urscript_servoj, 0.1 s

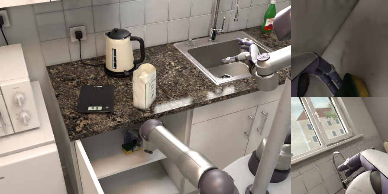R joints -55 -12 139 81 -93 -9, 354 -249 1185, 95 1 -32, 14 -92 37, 106, tips 16 -12 136, 28 115 137, 6 116 138, -18 116 134. L joints -4 92 69 -144 40 116, 705 47 548, 23 30 -92, -96 23 -17, 42, tips 16 -16 137, 25 -74 138, 5 -74 138, -13 -68 134. Camera -339 818 1826, 62 -52 -59, -64 -77 1
servoj([-0.9576, -0.2017, 2.4231, 1.4098, -1.6182, -0.1529]) # right
rq_move(0) # right
set_thumb([0.016, -0.012, 0.136]) # right
set_index([0.028, 0.115, 0.137]) # right
set_middle([0.006, 0.116, 0.138]) # right
set_ring([-0.018, 0.116, 0.134]) # right
servoj([-0.0777, 1.6106, 1.2069, -2.5218, 0.6908, 2.0314]) # left
rq_move(154) # left
set_thumb([0.016, -0.016, 0.137]) # left
set_index([0.025, -0.074, 0.138]) # left
set_middle([0.005, -0.074, 0.138]) # left
set_ring([-0.013, -0.068, 0.134]) # left

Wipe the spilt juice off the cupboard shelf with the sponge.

servoj([-0.0525, 1.5776, 1.2959, -2.5568, 0.7582, 2.0942]) # left
rq_move(191) # left
set_thumb([0.017, -0.024, 0.137]) # left
set_index([0.025, -0.071, 0.137]) # left
set_middle([0.005, -0.071, 0.138]) # left
set_ring([-0.013, -0.066, 0.133]) # left
